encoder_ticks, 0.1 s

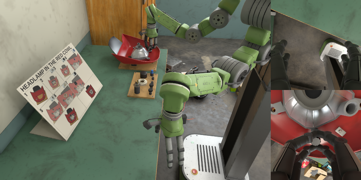R joints 22 17 16 79 120 148 150, 519 -371 57, 1 0 -100, 62 -79 1, 0, tips 19 -2 144, 18 7 146, -18 5 146, -18 -4 145. L joints 48 -18 84 44 56 -142 118, 362 506 126, 0 0 -100, 36 -93 0, 126, tips 18 74 147, 18 -74 147, -18 -74 147, -18 74 147. Torso joints 778. Base. Camera 386 980 730, 14 -78 -61, -99 -17 -2
2293,2246,2235,2952,3411,3732,3756,0,19,-2,144,18,7,146,-18,5,146,-18,-4,145,2592,1846,3000,2551,2680,432,3396,126,18,74,147,18,-74,147,-18,-74,147,-18,74,147,778,0,0,2048

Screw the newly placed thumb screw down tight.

2291,2248,2232,2951,3413,3732,3767,0,18,-13,146,18,12,146,-18,12,146,-18,-12,146,2592,1848,2999,2550,2680,433,3396,126,18,74,147,18,-74,147,-18,-74,147,-18,74,147,778,0,0,2048
